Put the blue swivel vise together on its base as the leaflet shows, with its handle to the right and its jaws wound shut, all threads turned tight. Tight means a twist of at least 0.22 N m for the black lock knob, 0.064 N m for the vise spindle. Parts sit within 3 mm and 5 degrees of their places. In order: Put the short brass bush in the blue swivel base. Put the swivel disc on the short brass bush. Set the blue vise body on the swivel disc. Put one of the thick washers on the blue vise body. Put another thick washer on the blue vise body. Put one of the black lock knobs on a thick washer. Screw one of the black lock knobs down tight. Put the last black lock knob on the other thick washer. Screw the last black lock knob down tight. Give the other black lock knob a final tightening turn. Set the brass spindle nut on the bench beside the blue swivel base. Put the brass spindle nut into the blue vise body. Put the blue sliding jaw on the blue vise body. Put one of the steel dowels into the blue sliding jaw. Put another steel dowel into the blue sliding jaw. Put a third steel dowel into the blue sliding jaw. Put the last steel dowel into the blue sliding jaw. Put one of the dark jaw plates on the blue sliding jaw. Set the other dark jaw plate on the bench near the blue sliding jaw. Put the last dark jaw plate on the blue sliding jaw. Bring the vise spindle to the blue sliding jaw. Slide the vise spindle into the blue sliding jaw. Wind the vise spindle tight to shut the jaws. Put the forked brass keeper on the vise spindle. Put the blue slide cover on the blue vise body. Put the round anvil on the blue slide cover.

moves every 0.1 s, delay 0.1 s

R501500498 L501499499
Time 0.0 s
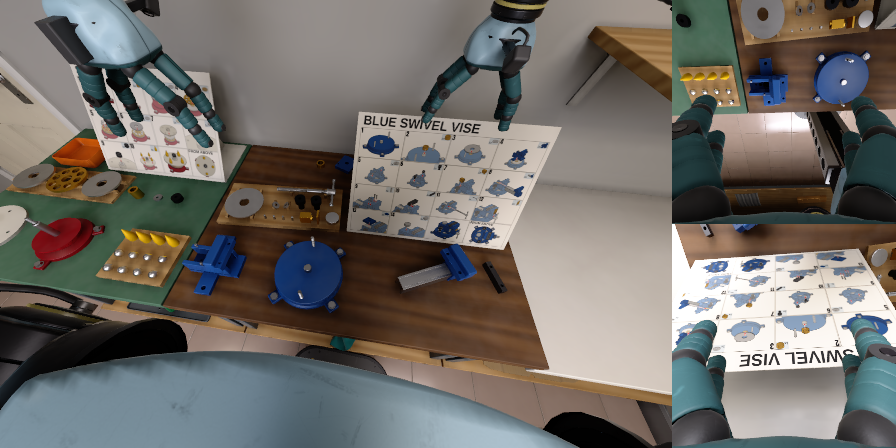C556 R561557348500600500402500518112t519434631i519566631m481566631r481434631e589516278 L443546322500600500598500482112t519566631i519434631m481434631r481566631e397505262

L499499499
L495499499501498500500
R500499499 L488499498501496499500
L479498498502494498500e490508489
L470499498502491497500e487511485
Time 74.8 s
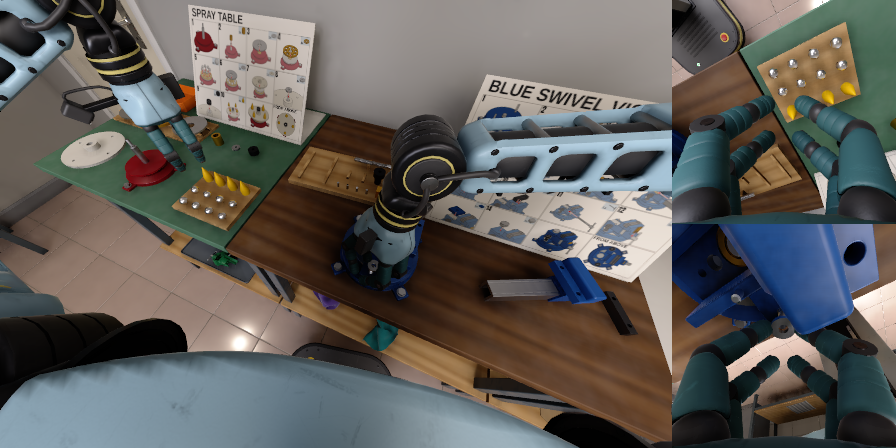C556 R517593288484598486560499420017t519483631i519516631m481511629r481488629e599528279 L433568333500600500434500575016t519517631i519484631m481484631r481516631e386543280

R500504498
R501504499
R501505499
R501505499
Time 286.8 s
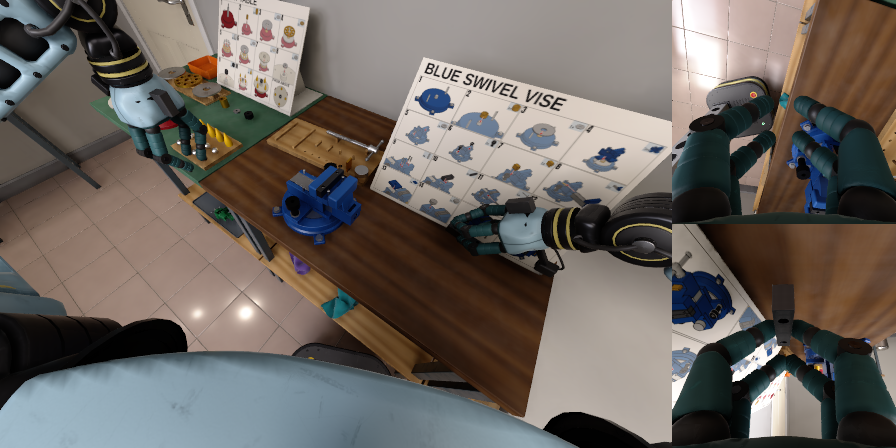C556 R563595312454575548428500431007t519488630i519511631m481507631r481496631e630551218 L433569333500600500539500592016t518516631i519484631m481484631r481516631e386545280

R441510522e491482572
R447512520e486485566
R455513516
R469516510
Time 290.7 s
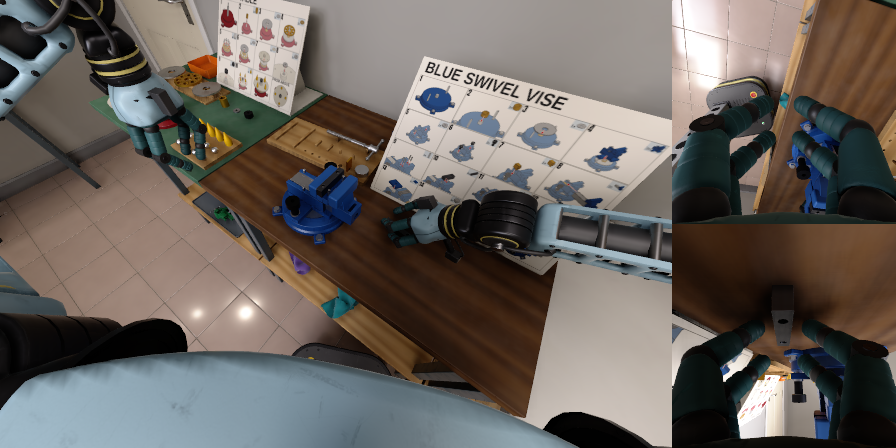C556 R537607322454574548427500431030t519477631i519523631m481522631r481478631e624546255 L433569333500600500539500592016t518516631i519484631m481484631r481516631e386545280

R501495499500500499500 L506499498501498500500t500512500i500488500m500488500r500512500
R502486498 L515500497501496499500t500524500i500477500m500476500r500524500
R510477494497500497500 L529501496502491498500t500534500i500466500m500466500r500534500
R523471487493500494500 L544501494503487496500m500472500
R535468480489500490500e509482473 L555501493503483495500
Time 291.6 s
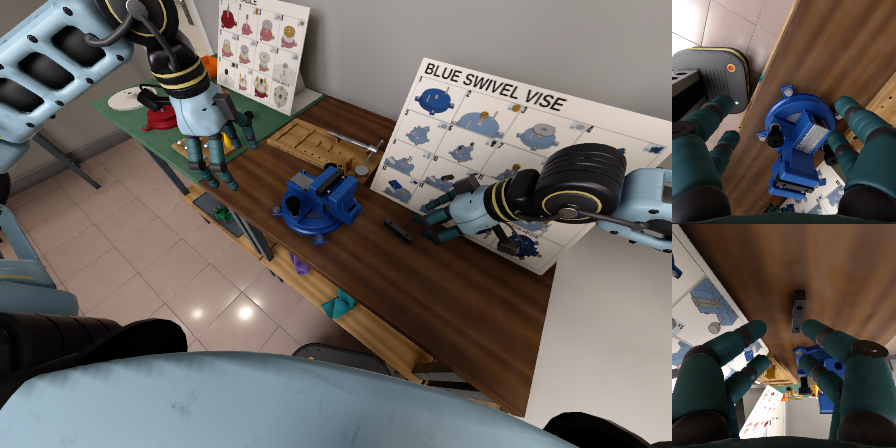C556 R552592314466587536428501431029t519477631i519523631m481522631r481478631e628540243 L458570331506600507513493599086t518552631i519449631m481448631r481551631e394543291

R545467474485500487500 L564503492502481493500
R546466474485500486500 L564502492502481492500
R546466474485500486500 L564502492502481492500
R544467474485500487500 L564502492502481491500
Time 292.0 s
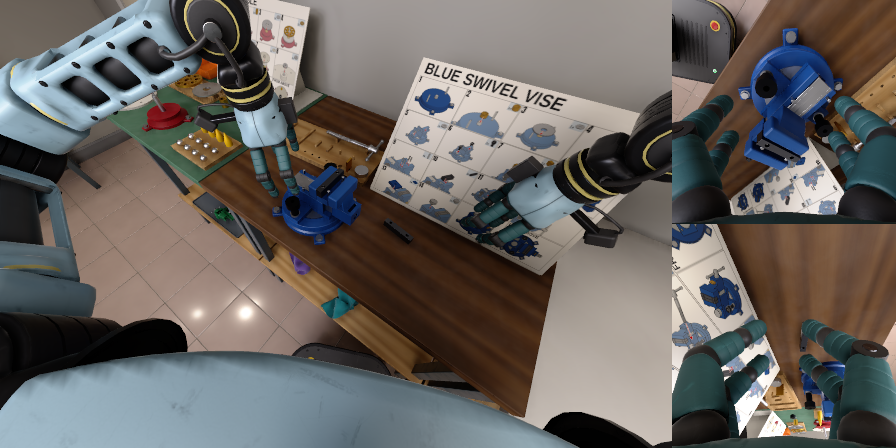C556 R569580305481596521428500431029t519477631i519523631m481522631r481478631e629539236 L482571329512599512488490599087t518552631i519448631m481448631r481552631e406542302

R542469475486500487500 L564503492501481491500e544492521
R536477479488500489500 L563502492501481491500
R525490485491500491500 L563502492501481491500
R514500491 L563503492501481491500
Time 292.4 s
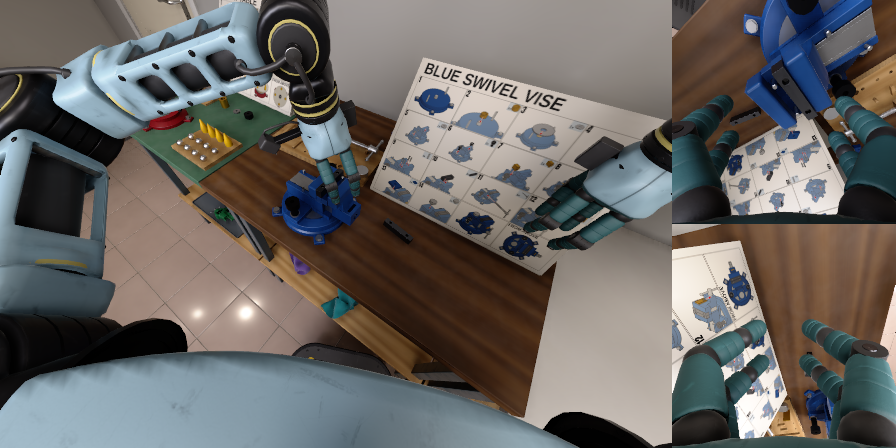C556 R583570297494600507428500431029t519477631i519523631m481522631r481478631e629537233 L502572327517597516467490594087t518552631i519448631m481448631r481552631e422539310

R506502495497500497500 L563505493501482490500
L560510493501483490500
L554519493500484491500
L542529495500487492500
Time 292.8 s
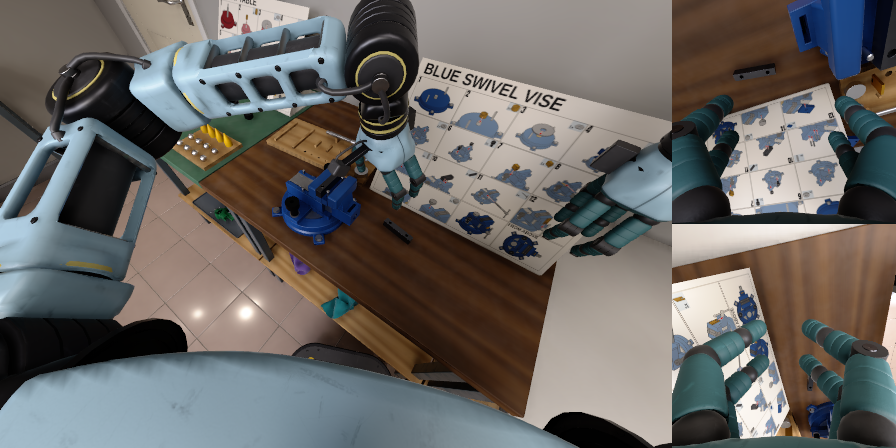C556 R589570294500600500428500431029t519477631i519523631m481522631r481478631e629537233 L528575324523595522443494582087t518552631i519448631m481448631r481552631e440538314

L529537496500491494500
L516542498
L507546499500498498500
L502543499
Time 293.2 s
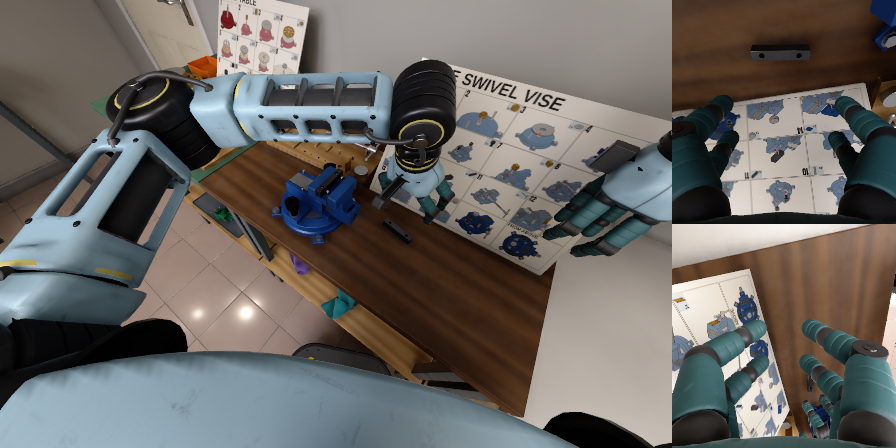C556 R589570294500600500428500431029t519477631i519523631m481522631r481478631e629537233 L541587323526593525432499574087t518552631i519448631m481448631r481552631e450543315

L499536499
L498524499
L498512499
L499504500
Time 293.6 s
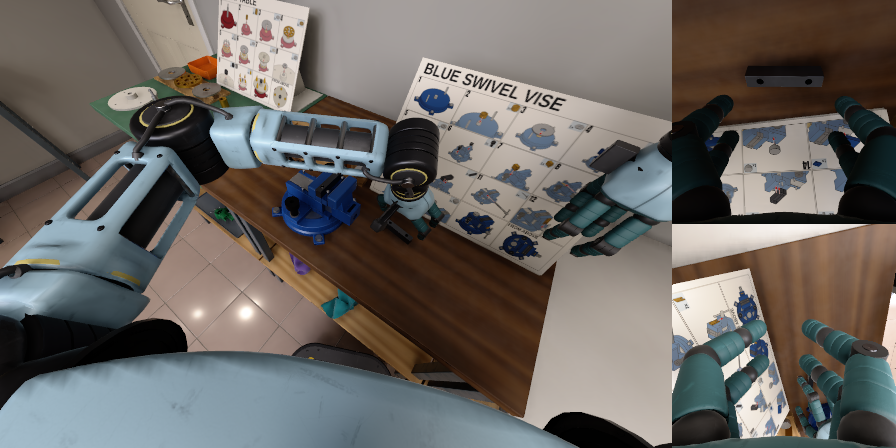C556 R589570294500600500428500431029t519477631i519523631m481522631r481478631e629537233 L542600323527593525432500573087t518552631i519448631m481448631r481552631e450549315

hold
hold
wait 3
R498499500
hold
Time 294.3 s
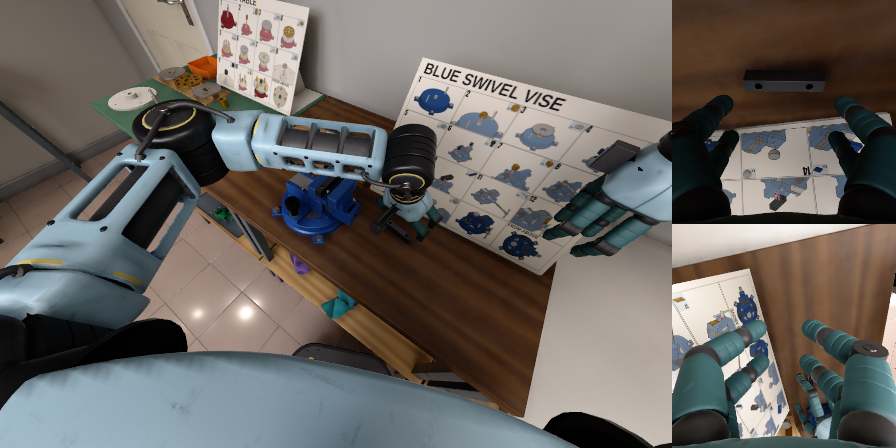C556 R589570294500600500428500431029t519477631i519523631m481522631r481478631e629537233 L542602323527593525432500573087t518552631i519448631m481448631r481552631e450550315

hold
hold
L498506499
L498513499501500499500
L498518498
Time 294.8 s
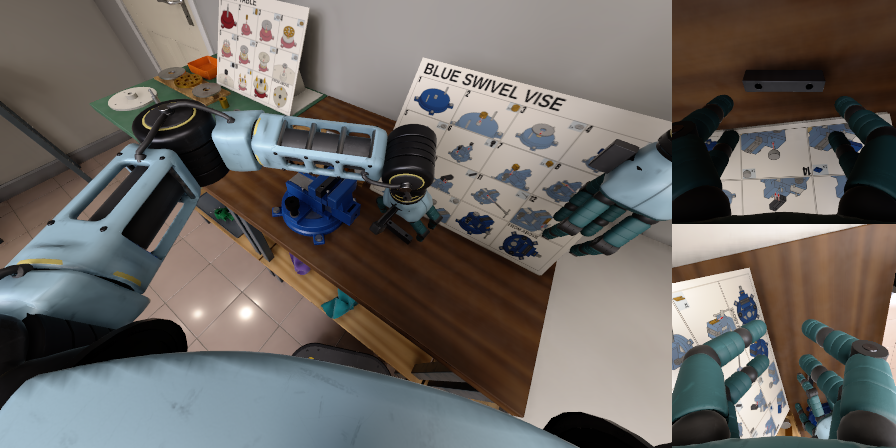C556 R588569294500600500428500431029t519477631i519523631m481522631r481478631e629537233 L542602323527593525432500573087t518552631i519448631m481448631r481552631e450550315

L499517499t500495500i500505500m500506500r500493500
L499511498t500489500i500511500m500512500r500487500
L499505499t500489500i500511500m500512500
Lt500499500i500503500m500503500r500496500
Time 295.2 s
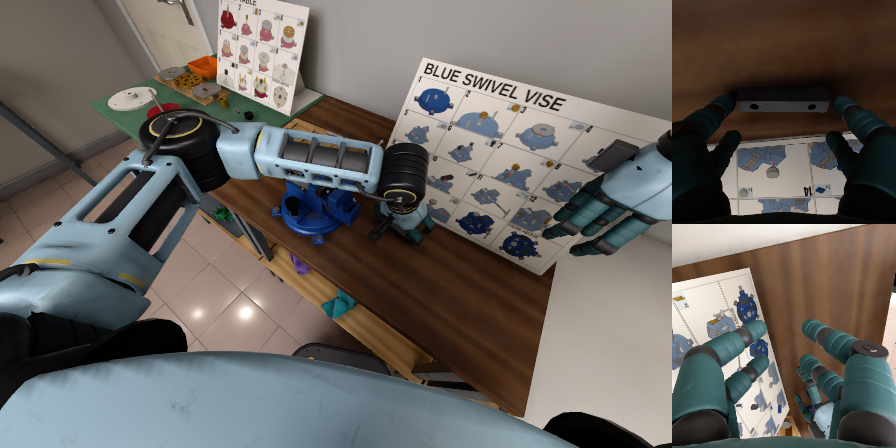C556 R589569294500600500428500431029t519477631i519523631m481522631r481478631e629537233 L541608323527593526432500573079t518547631i519452631m481452631r481547631e450553315

Lt500496500i500509500m500508500r500492500
Lt500490499i500518499m500515499r500485499
L499498499t500486499i500521498m500519498r500481498
Re500501501 L499490499e500492500
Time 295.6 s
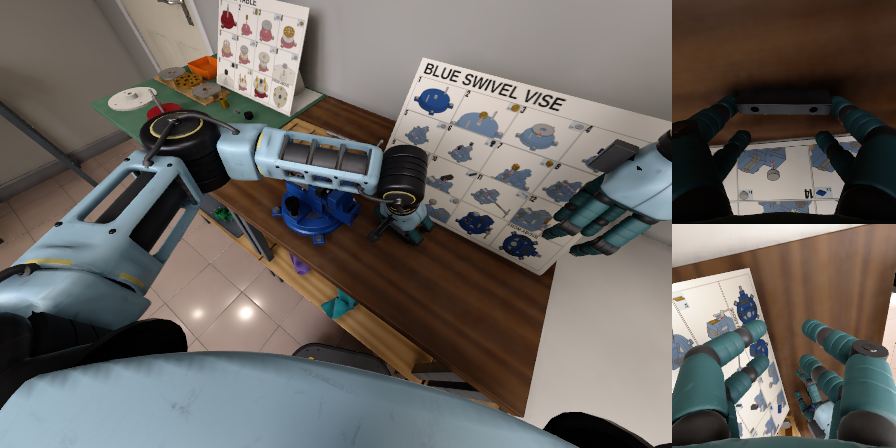C556 R589569294500600500428500431029t519477631i519523631m481522631r481478631e629537233 L541609323528593526432500573071t518544631i519456631m481462631r481537631e450553315

Re499497500 L497480499500501500500t500483499i500524497m500512498r500488498
L492467500500507502500t500487499i500519498m500502500r500498500
L485457501499515504500t500490500i500515499m500495501r500505501
L477455503499523505500t500492500i500512500m500490502r500510502
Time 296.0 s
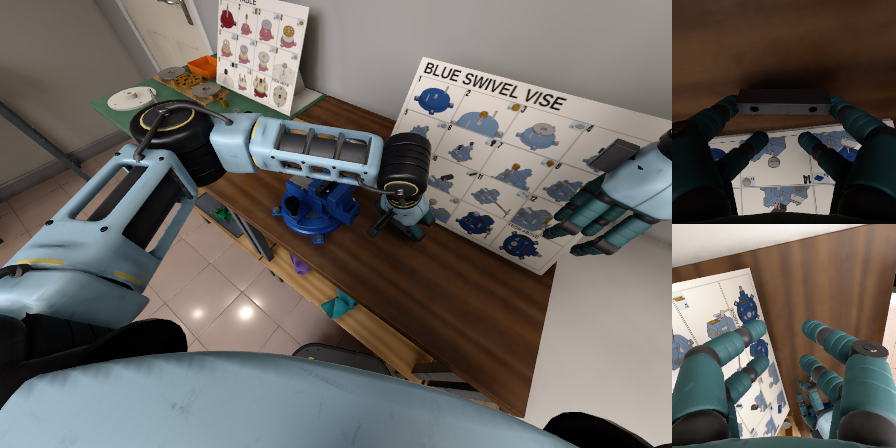C556 R588569294500600500428500431029t519477631i519523631m481522631r481478631e628536233 L541602323528593525434499575070t518543631i519456631m481478629r481521629e449549315

L473457503498529505500t500493500i500510500m500490501r500510501
L470459503498531505500t500494500i500509500m500492501r500508501
L470460503498532505500t500495500i500508500m500494500r500506500
L470460503498533504500
